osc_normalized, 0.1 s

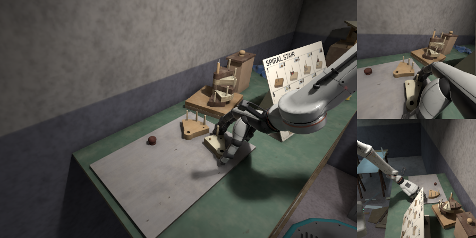R 642 102 886, 41 18 -89, 42 -91 1, 114, tips 21 -2 177, 34 134 178, 9 134 178, -14 57 94, -30 56 85. Base. Camera 525 635 1349, 38 -73 -56, -89 -46 -1

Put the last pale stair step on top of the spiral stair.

[0.000, 0.000, 0.000, 0.000, 0.000, 0.000, -0.57, 0.000, 0.028, 0.000, 0.000, -0.026, 0.000, 0.000, -0.026, 0.000, 0.000, 0.000, 0.000, 0.000, 0.000, 0.000, 0.000, 0.000, 0.000]
